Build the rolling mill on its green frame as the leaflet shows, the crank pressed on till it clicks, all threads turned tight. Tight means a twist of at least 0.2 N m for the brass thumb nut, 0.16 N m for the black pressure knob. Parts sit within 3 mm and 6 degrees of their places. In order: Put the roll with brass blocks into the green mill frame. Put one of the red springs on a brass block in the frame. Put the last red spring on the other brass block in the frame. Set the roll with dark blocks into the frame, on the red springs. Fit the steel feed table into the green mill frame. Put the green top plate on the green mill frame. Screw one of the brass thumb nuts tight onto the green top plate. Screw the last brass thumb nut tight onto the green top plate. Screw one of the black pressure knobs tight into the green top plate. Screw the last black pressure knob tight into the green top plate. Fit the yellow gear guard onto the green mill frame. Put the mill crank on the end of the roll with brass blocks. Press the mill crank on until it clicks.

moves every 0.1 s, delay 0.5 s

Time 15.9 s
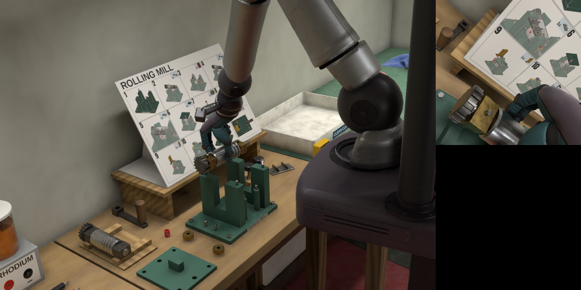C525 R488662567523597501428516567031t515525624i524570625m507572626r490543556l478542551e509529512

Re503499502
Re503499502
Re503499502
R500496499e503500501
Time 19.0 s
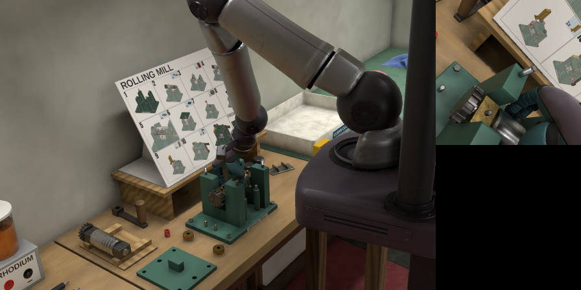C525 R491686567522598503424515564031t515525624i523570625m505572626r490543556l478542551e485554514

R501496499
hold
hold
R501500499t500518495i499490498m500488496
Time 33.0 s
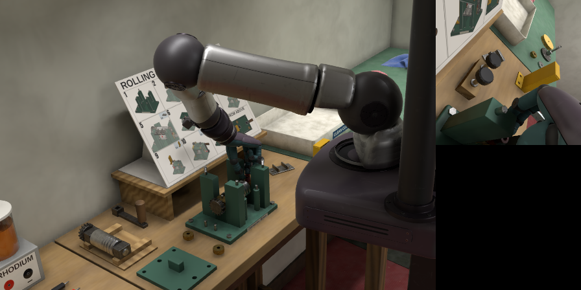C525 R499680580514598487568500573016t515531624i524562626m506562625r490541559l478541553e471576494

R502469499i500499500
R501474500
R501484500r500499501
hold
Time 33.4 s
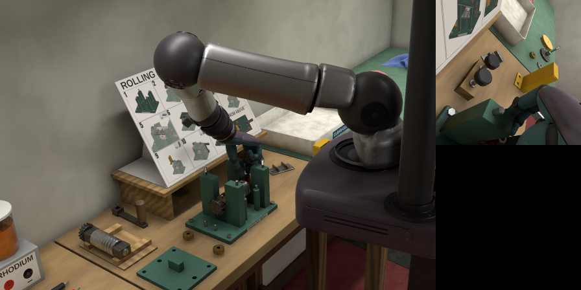C525 R499677580514598487568500573016t515531624i524563626m506562625r490541564l478540558e471573493

hold
hold
R498491498500499500500t500496500i500504500m500505500
R493483495501497500500
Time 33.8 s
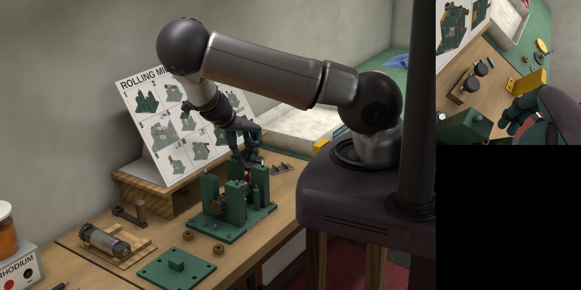C525 R499667580514598487568500573016t515531624i524562626m506562625r490541565l479539559e474567491

R481478488502490502500
R471479481506482504500m500501500
R460483475513473510500
R455489472521466515500
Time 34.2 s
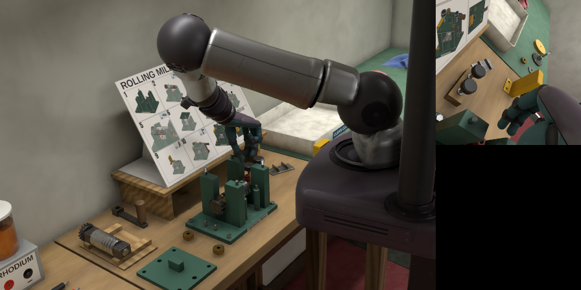C525 R499666580514598487568500573017t515530624i524563626m506563625r490540566l479539559e474566490

R455496473527463520500
R458499476531463523500
R461502479533463524500
R461504480534462524500
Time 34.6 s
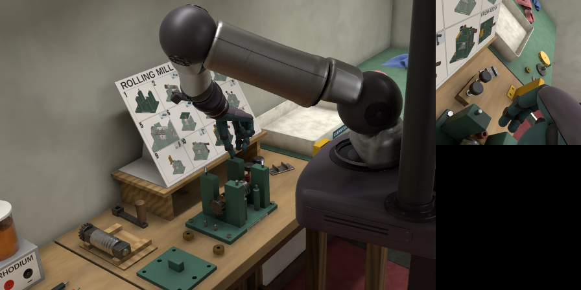C525 R490659575511599496554498584024t515527624i524566626m506567625r490540566l479539559e477559478

R458506481536460520500
R454508482537457516500
R448511484536455507500
R443514485535454497500e503613494
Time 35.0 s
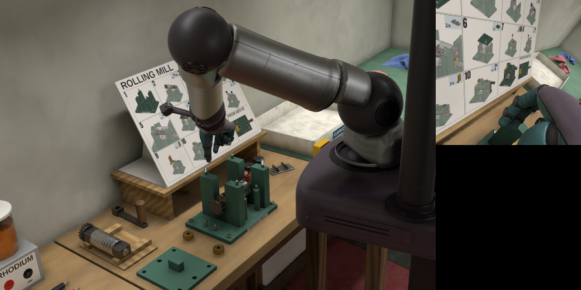C525 R473658567480594528516475595024t515527624i524566626m506567625r490540566l479539559e481561458

R437516487533454486500e507594504
R434518488530456476500e502562517
R433519490524459467500e495529524
R434519492518464459500e490505525
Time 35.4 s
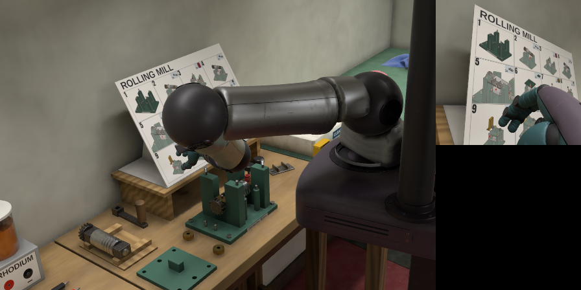C525 R455659561445570545480437575024t515527624i524566626m506567625r490540566l479539559e477594447

R436520495512467454500e487494529
R438521498508468452500e484489537
R441524502505469455500e482490550
R445528505503469461500e484496561
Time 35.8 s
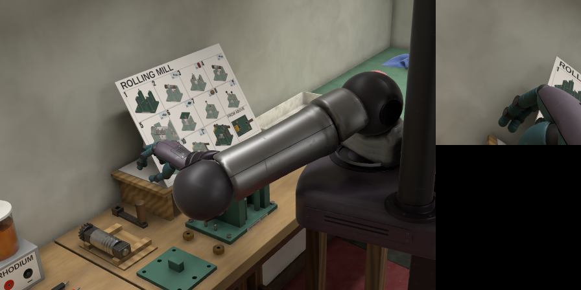C525 R432664556439570538435429526024t515527624i524566626m506567625r490540566l479539559e478618450

R453533506501472471500e489505565
R463537507501476482500
R475537506500481491500
R485532504500488497500
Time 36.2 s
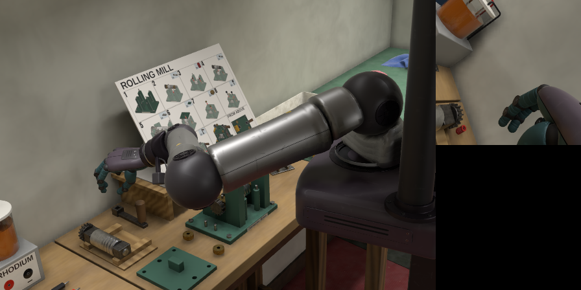C525 R410673552470591528405473486024t515527624i524566626m506567625r490540566l479539559e473616462

R493521503500493500500
R498511501
hold
hold
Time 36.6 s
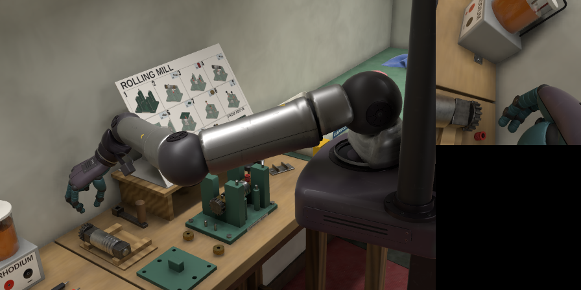C525 R396686554489597524410500457024t515527624i524566626m506567625r490540566l479539559e470618482

R501500501
hold
R501503501
R501510501
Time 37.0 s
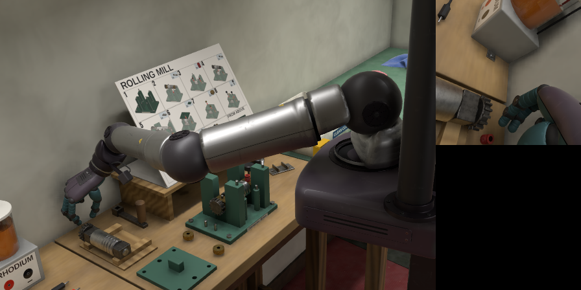C525 R394691554488597523412501452024t515527624i524566626m506567625r490540566l479539559e470620488

R501516502
R501518502
R501516502
R500513501
R501509501
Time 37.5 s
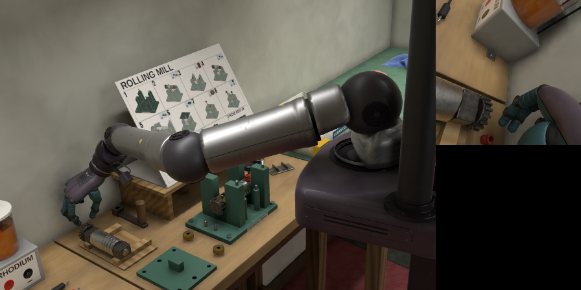C525 R394692554488597523412500452024t515527624i524566626m506567625r490540566l479539559e470621488

R501505501
hold
hold
hold
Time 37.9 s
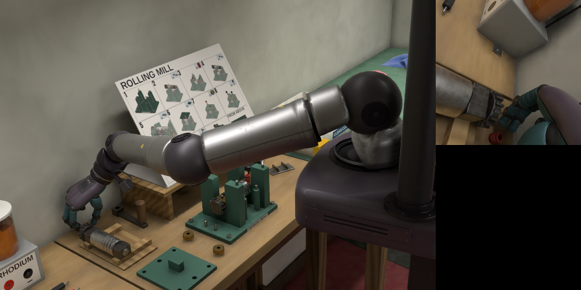C525 R394698555488597523412500452024t515527624i524566626m506567625r490540566l479539559e471624491

hold
R502500499t500505500i500494500m500495500
hold
Rt500505500i500493499m500495500
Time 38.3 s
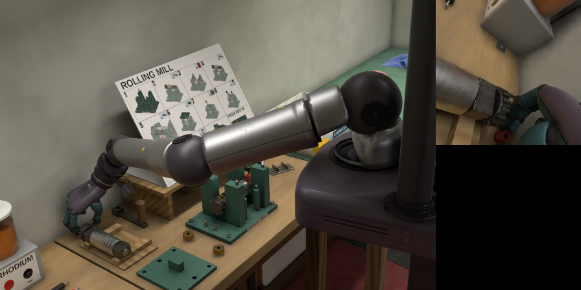C525 R393700555488597523412500452024t515527624i524566626m506567625r490540566l479539559e471624491

Rt500505500i500493499m500495500
Rt500504500i500494500m500495500
Rt500504500i500495500m500495500
Rt501500500i500499500m500495500
Rt501504499i499498499m500499499
Rt501509497i499496498m500498498r500500498l500500498
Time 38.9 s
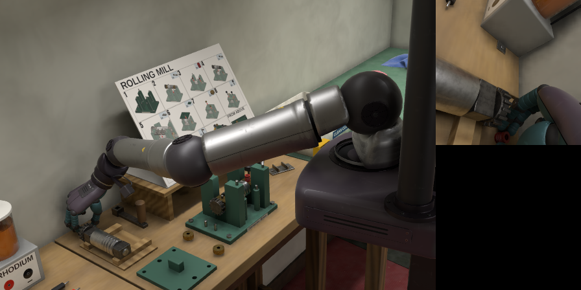C525 R394700555488597523412500452011t515533624i524558625m506560625r490540566l479539559e471624491

Rr500500497
R501499501m499497499r500500497l501500497
Rt500505499i499497499r500500497
Rr500500497l501501498
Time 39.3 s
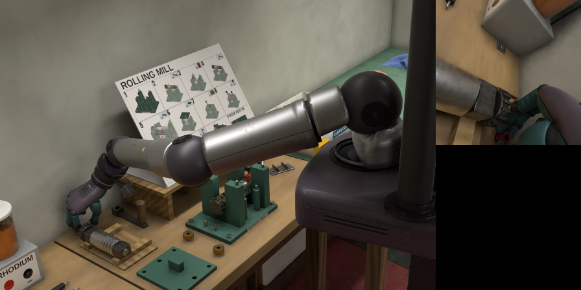C525 R394700555488597523412500452007t515534625i524556626m507556626r490540566l479539559e471624491

Rl500501498
Rm500498499r500501498
hold
R501498500
